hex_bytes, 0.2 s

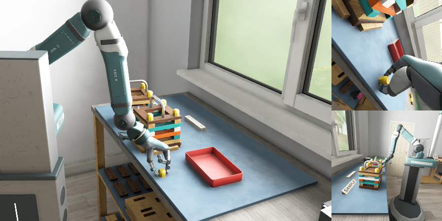R 6 686 1080, 19 91 -38, 90 0 45, 14, tips 15 26 124, 15 66 125, 7 45 63. Base. Camera 714, 1 38 92, 100 -3 0

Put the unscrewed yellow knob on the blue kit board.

800800800800800800C1A7FF7C28027FE84C8038007F983D800800800
